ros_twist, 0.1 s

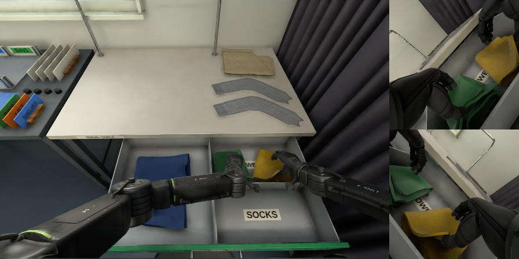R 453 -344 716, 21 5 -98, 95 22 21, 46, tips 13 10 105, 18 69 105, 4 69 105, -11 69 102, -23 71 92. L 448 -170 715, 20 -6 -98, -95 25 -21, 47, tips 13 -9 104, 18 -69 106, 3 -69 105, -11 -69 102, -23 -71 92. Base. Head 0 53. Camera 127 -3 1394, 60 0 -80, 0 -100 0

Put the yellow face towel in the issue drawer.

right_twist: {linear: {x: -0.020, y: -0.006, z: 0.087}, angular: {x: 0.00, y: -0.10, z: 0.00}}
right_gripper: {position: 0.046}
right_thumb: {thumb_x: 0.000, thumb_y: 0.000, thumb_z: 0.000}
right_index: {index_x: 0.000, index_y: 0.000, index_z: 0.000}
right_middle: {middle_x: 0.000, middle_y: 0.000, middle_z: 0.000}
right_ring: {ring_x: 0.000, ring_y: 0.000, ring_z: 0.000}
right_little: {little_x: 0.000, little_y: 0.000, little_z: 0.000}
left_twist: {linear: {x: -0.023, y: -0.001, z: 0.099}, angular: {x: 0.00, y: -0.08, z: 0.00}}
left_gripper: {position: 0.047}
left_thumb: {thumb_x: 0.000, thumb_y: 0.000, thumb_z: 0.000}
left_index: {index_x: 0.000, index_y: 0.000, index_z: 0.000}
left_middle: {middle_x: 0.000, middle_y: 0.000, middle_z: 0.000}
left_ring: {ring_x: 0.000, ring_y: 0.000, ring_z: 0.000}
left_little: {little_x: 0.000, little_y: 0.000, little_z: 0.000}
cmd_vel: {linear: {x: 0.000, y: 0.000}, angular: {z: 0.00}}
head: {pan: 0.00, tilt: 0.00}
